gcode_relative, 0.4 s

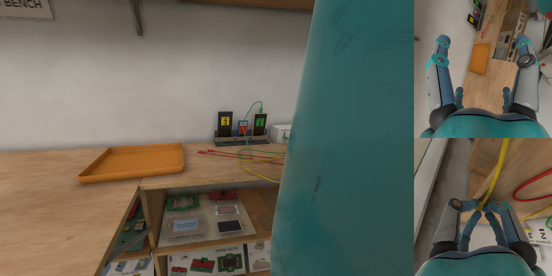R -4 -691 16, -23 -50 -83, 41 -83 39, 19, tips 0 -18 123, 6 0 119, 0 14 121, -13 0 120. L 343 41 443, 6 -83 -55, -100 -2 -9, 126, tips 0 73 123, 73 0 123, 0 -73 123, -73 0 123. Base. Head -57 20. Camera 126 -78 281, 51 -79 -34, -84 -54 0

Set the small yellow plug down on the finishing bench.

T1 G91 G1 X0.0 Y0.0 Z0.0 A0.0 B0.0 C0.0 S12.5
T1 M100 (index) 4.3 -1.0 5.7
T1 M100 (middle) 0.0 11.5 1.7
T1 M100 (ring) -15.9 0.0 3.6
